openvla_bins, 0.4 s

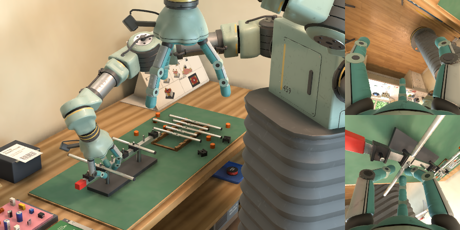R -183 149 1658, 26 65 71, 49 -73 48, 20, tips 0 -27 146, 11 7 147, -11 7 147. L 14 -50 1041, -1 92 40, -38 -37 85, 142, tips 0 82 147, 71 -41 147, -71 -41 147. Base. Camera 906, 1 -92 -40

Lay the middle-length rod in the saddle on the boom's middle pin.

134 91 122 127 128 128 35 128 128 128 128 128 128 128 128 128 128 128 128 128 128 128 255 128 128 128 128 128 128 128 128 128 128 128 128
